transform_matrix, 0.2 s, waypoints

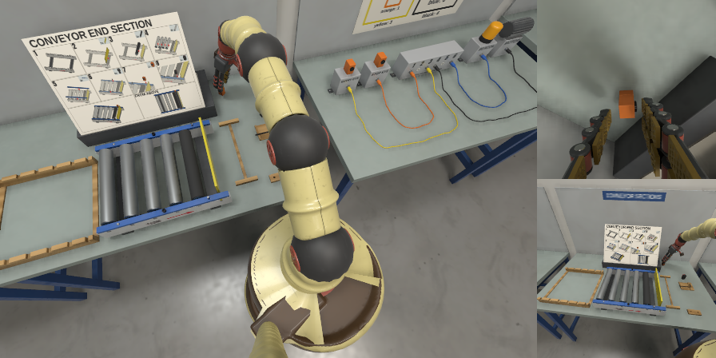R 851 -244 74, 30 11 -95, -33 94 0, 39. Base. Camera 29 150 905, 34 -28 -90, -62 -78 0
matrix: -0.894 -0.332 0.301 0.851 -0.315 0.943 0.105 -0.244 -0.319 -0.001 -0.948 0.074; gripper: 0.039
base: 0.000 0.000 0.000

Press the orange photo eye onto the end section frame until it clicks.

matrix: -0.896 -0.334 0.292 0.859 -0.316 0.943 0.108 -0.238 -0.311 0.004 -0.950 0.042
base: 0.000 -0.001 0.000
